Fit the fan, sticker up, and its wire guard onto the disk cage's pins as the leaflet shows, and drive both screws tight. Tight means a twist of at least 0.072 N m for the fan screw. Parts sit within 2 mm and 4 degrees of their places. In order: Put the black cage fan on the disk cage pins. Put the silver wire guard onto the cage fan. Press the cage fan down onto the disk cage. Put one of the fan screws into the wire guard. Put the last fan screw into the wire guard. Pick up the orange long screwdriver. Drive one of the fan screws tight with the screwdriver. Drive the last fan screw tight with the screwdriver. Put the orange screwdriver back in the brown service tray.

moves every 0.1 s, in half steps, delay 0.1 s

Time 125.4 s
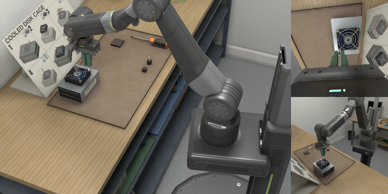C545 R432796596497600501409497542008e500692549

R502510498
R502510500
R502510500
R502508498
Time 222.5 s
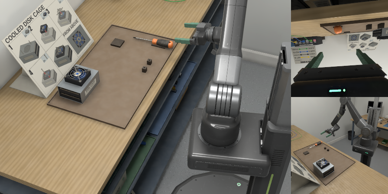C545 R531800654411520541459500409110e577700597

done
